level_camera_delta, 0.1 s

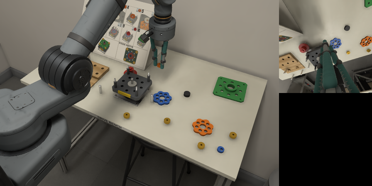R 88 657 877, 1 100 1, 99 -1 -12, 23. Base. Camera 781, 0 69 73, 100 0 0

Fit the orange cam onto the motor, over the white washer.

R473487485498445501494
